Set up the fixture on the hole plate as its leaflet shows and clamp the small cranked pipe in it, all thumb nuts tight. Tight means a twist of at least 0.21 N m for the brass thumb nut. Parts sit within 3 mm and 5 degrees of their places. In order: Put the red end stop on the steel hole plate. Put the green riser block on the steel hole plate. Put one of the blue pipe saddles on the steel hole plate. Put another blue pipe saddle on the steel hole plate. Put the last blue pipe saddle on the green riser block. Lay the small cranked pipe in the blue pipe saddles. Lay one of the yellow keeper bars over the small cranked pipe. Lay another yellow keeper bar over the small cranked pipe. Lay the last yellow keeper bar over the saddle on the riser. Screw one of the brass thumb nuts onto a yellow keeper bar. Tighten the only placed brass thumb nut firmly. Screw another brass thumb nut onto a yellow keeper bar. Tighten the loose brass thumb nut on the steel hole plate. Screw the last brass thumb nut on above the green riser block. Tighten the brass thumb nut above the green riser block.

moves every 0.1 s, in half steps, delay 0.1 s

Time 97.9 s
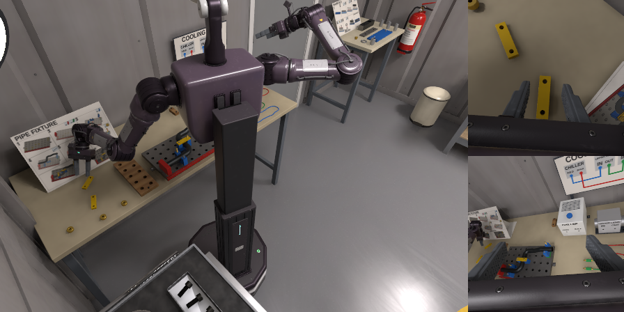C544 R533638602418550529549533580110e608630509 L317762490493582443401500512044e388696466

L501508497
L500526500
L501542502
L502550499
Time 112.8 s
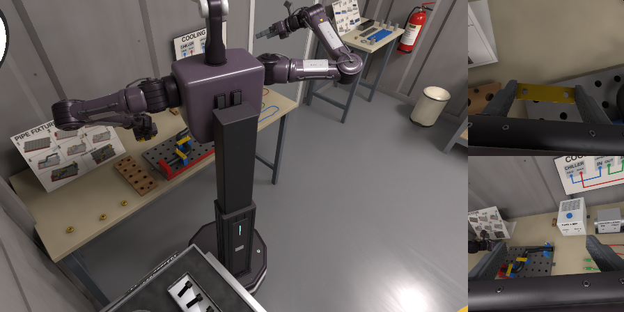C544 R533638603419550529549533580110e608630509 L388747549479582553593500536079e358648460

L563488564500536500500
L566490562500536500500
L568490561500536500500
L568490561500538500500
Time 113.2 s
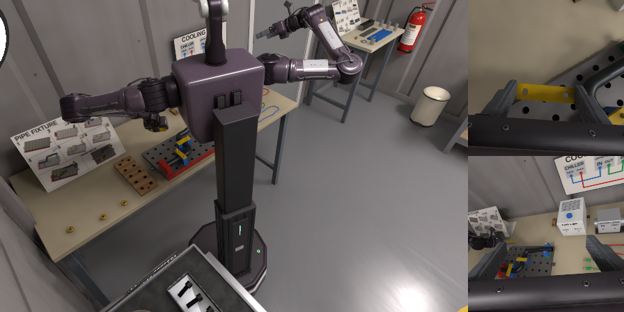C544 R533638603419550529549533580110e608630509 L403745564495582557600500509079e358651474

L569492560500538500500
L570492557500536500500e515506571
L572492556502536499500e519502574
L572494554502536499500
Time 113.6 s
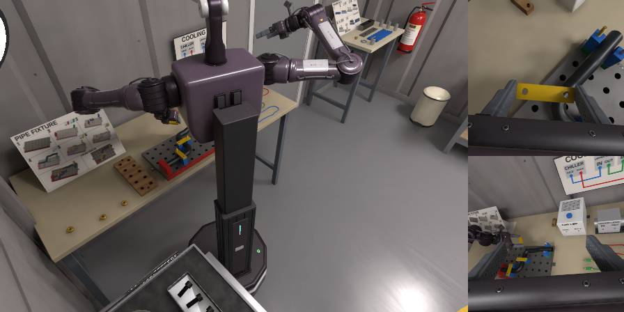C544 R533638603419550529549533580110e608630509 L419744577511582556598500480079e362653490

L573494551500538500500
L575494550500538500500
L575498550500536500500
L575500547500536500500
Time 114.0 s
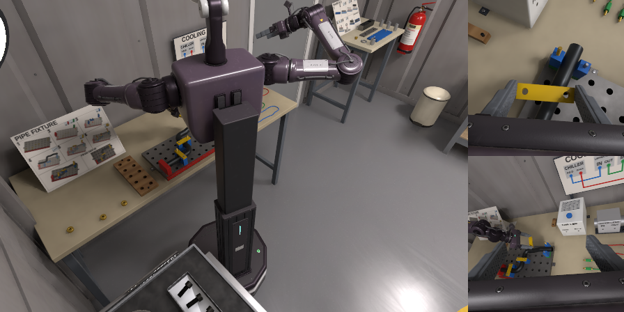C544 R533638603419550529549533580110e608630509 L434743588525582551590500456079e366654501

L573502544502536499500
L561508532502536499500
L545512521500534500500
L523508509500522500500
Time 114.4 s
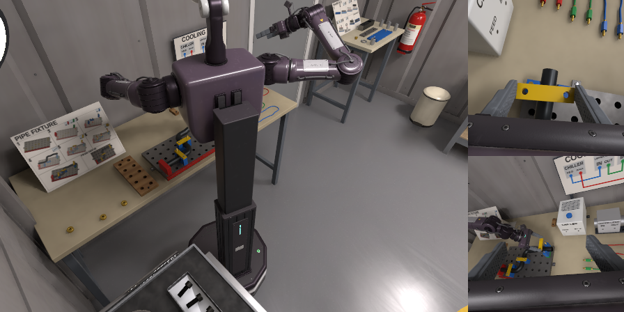C544 R533638603418550529549534580110e608630508 L450745598540582541572500430079e378655517

hold
hold
hold
hold
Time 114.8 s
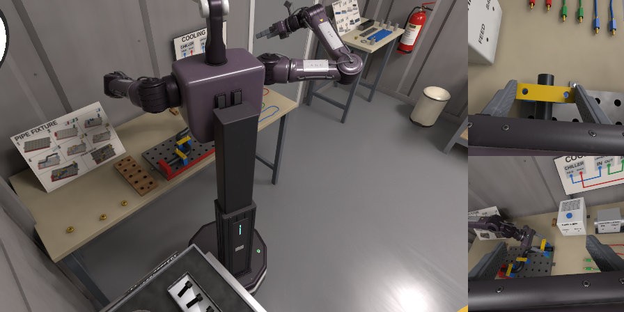C544 R533638602418550529549533580110e608630508 L451746598541582540569500428079e379655518

hold
L501504497
L501508497
L500512496500498500500
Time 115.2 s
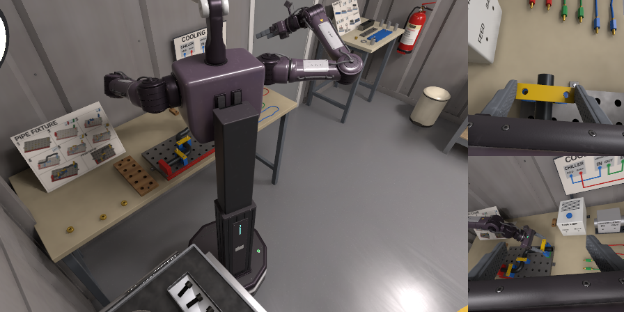C544 R533638603418550529549534580110e608630508 L451747598541582540569500428079e379655518

L500514496
L500518496
L498520497
L498520497
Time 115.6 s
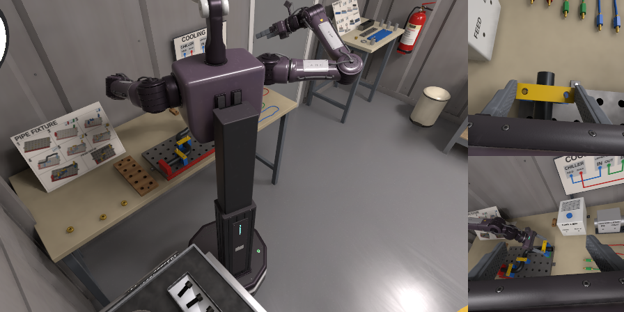C544 R533638603418550529549533580110e608630508 L451751598541582540570500429079e380658518

L499518498
L499514498
L500510496
hold
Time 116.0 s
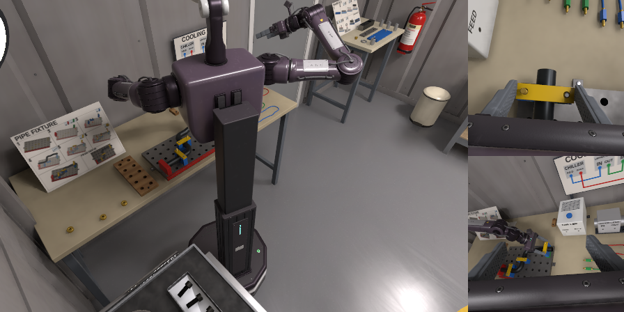C544 R533638603418550529549534580110e608630508 L451755598541582540570500429079e381660519

hold
L499500498500500500521
hold
hold
hold
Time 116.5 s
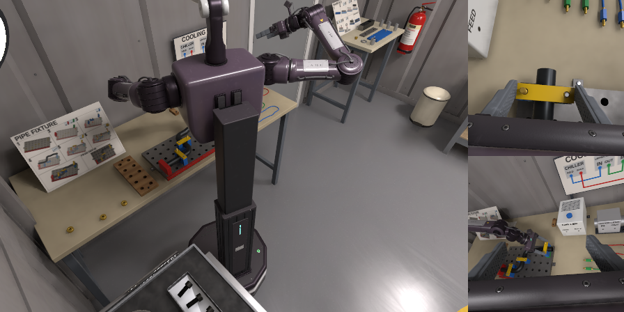C544 R533638603418550529549533580110e608630508 L451755598541582540570500429085e381660519

hold
hold
L498496494
L491484489498492501500
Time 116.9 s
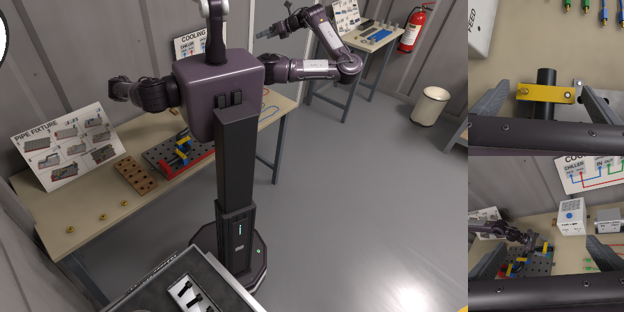C544 R533638603418550529549534580110e608630508 L451755598541582540570500429100e381660518

L479470482497484502500
L465462468498480504500e467474474
L451460453498480504500e456470461
L443460441497480502500
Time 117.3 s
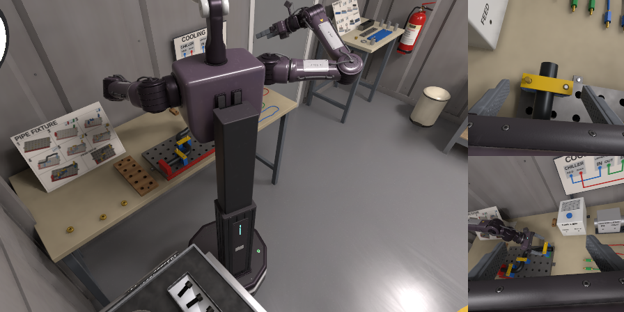C544 R533638603418550529549534580110e608630508 L447749594535583542577500436100e376657515

L441462441497480502460
L442466442495480503460
L446470445494480502460
L458478456496480500500
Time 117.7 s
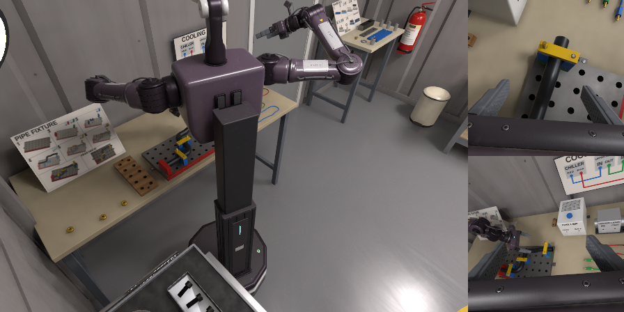C544 R533638602418550529549533580110e608630508 L432740580525586545587500451100e364650498

L469486470497482502500
L483492485497490502464
L494498494498496501500
hold
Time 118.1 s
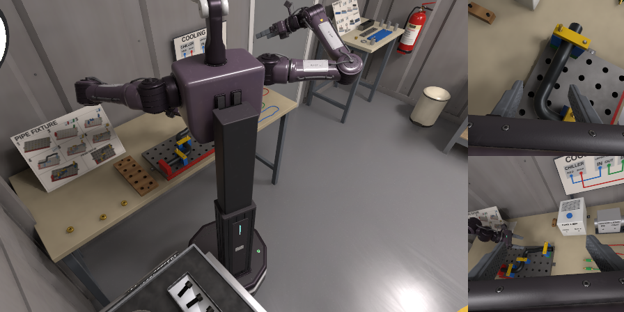C544 R533638603418550529549533580110e608630509 L426738575520587545592500461049e362648495

L501500497
hold
hold
hold
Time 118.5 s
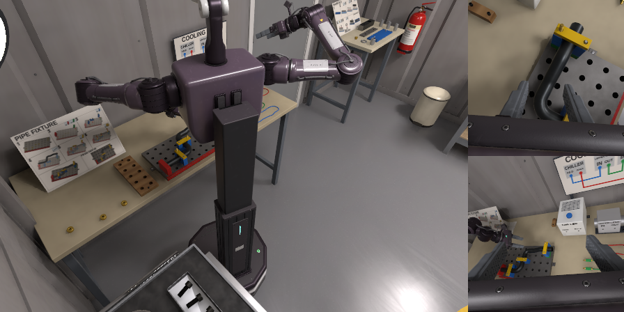C544 R533638603418550529549534580110e608630509 L427738575519587545592500461048e362648495

hold
L498498497
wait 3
B501496504
B503486517
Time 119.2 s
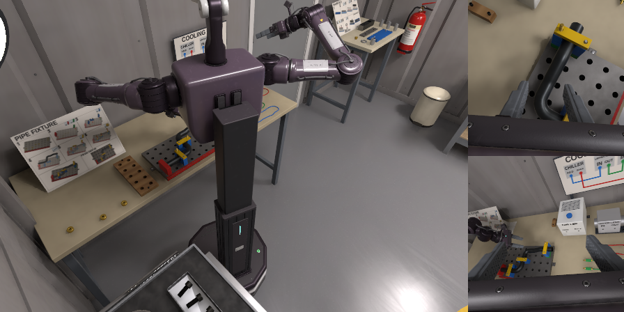C544 R533638603418550529549533580110e608630509 L426738575519587545592500461048e363648494

B506474533
B509465543
B510462545
L507500503 B508467539
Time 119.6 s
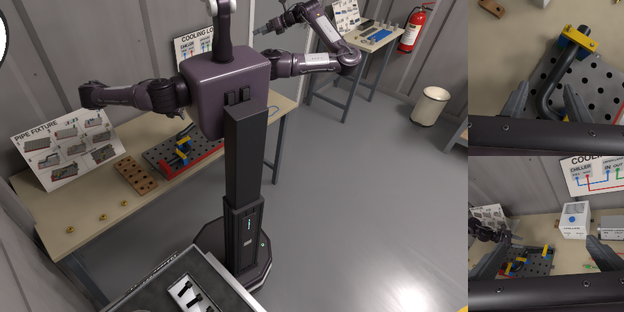C544 R528638617416550519539533586110e614630533 L426738576514587547596500472048e372648489

B505479526
hold
hold
hold
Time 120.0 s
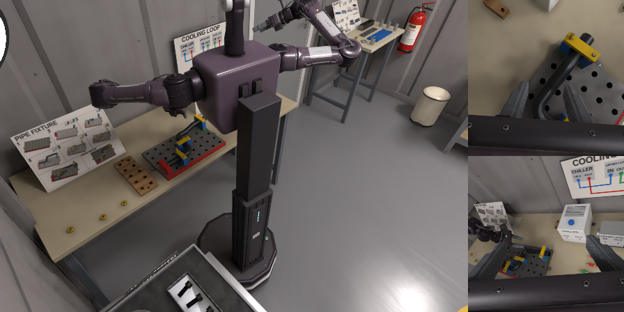C544 R527639623415550515535534587110e616630542 L427738577511587548597500477048e376648486

hold
hold
hold
hold
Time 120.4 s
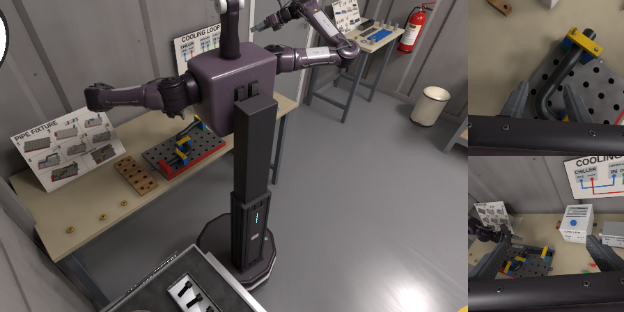C544 R526638622415550515535533587110e616630542 L426738576512587548597500477048e376648486

hold
hold
hold
L500498496500500500540
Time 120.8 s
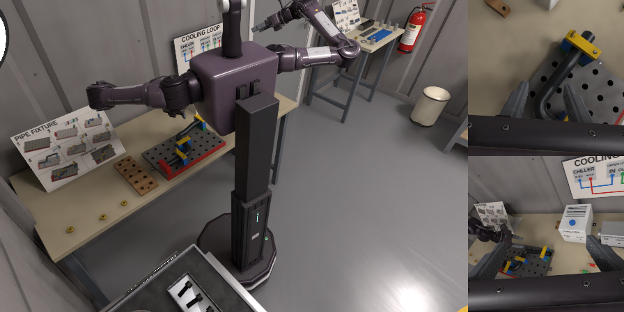C544 R526638621415550515535533587110e616630542 L426738576512587548597500477048e376648486

L503500501500500500540
L501500502500500500540
R502500499 L502498499500500500540
L501498497500500500540
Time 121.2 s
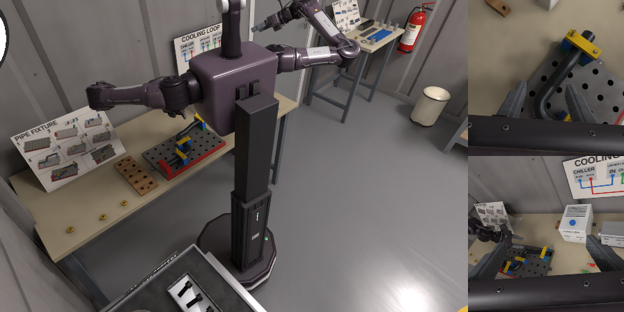C544 R526638622415550515535534587110e616630542 L426738577512587548597500477068e376648487

L500498496500500500532
hold
hold
hold
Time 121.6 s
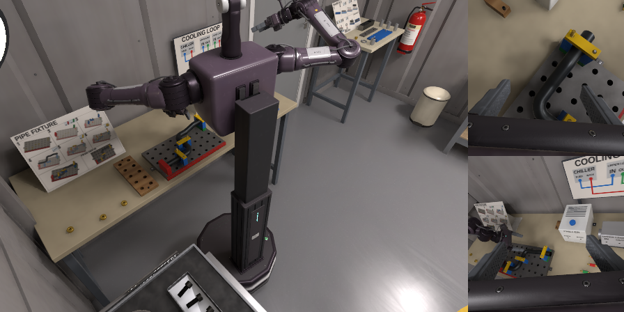C544 R526638622415550515535533587110e616630541 L426738576512587548597500477100e376648487

L499500498
L495498492500496500500
L479496475497484499500
L463496457494472502500
